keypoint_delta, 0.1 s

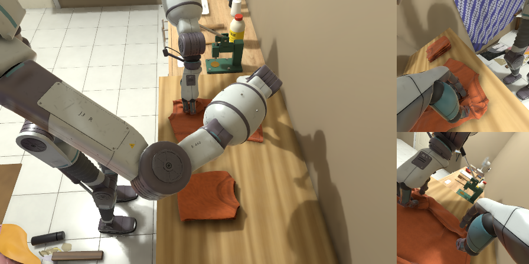R 170 838 772, 0 100 1, -8 -1 100, 30, tips 21 33 153, 30 83 154, 5 83 154. L -41 890 824, -1 98 21, -6 -21 98, 28, tips 22 -35 153, 29 -83 154, 6 -84 154. Base. Camera 922, 0 80 60, 100 0 0

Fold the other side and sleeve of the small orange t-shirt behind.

R500500501t500500500i500500500m500500500 L499500507499499505500501496t500500500i500500500m500500500 B500500500
